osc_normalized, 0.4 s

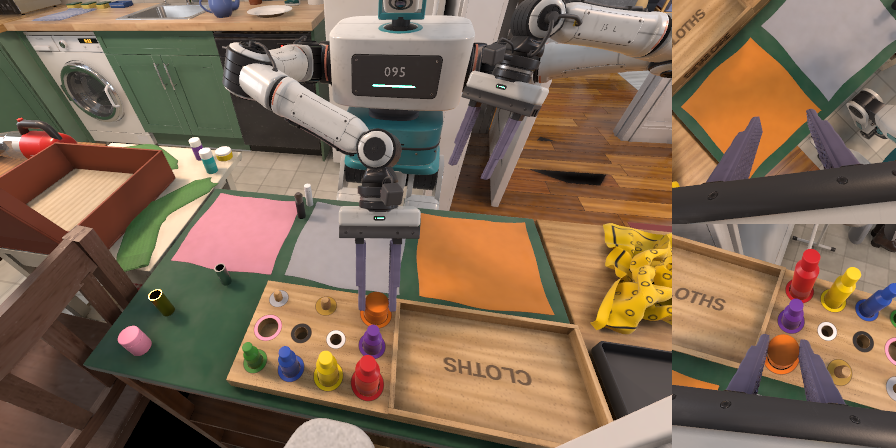R 620 30 74, 57 10 -82, 17 -99 0, 41. L 332 181 178, 28 -19 -94, -56 -83 0, 62. Base. Camera 913 46 553, -69 -19 -70, -22 97 -5

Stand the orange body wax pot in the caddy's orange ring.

[0.001, 0.000, -0.056, 0.000, 0.000, 0.000, 0.50, 0.000, 0.000, 0.000, 0.000, 0.000, 0.000, 0.03, 0.000, 0.000, 0.000]
